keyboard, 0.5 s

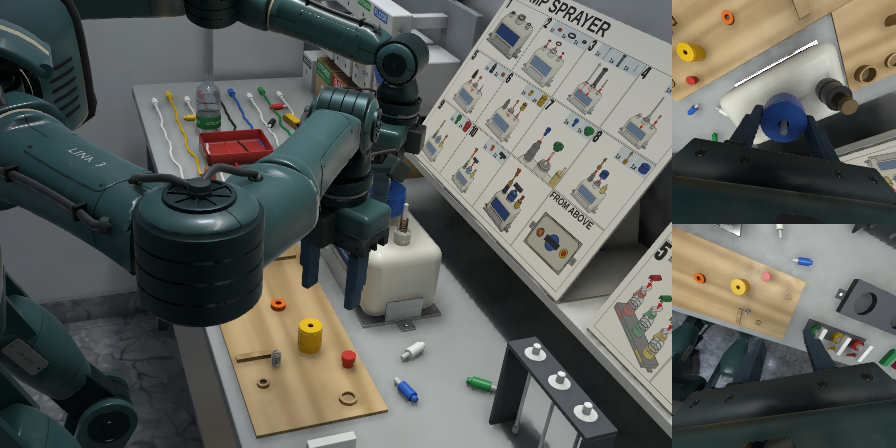R 30 503 714, 0 100 -1, 79 0 -61, 52. L 114 527 1009, -1 100 0, 35 1 94, 57. Base. Camera 689, 4 50 86, 100 -7 0

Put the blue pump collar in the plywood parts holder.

L> q60 x8
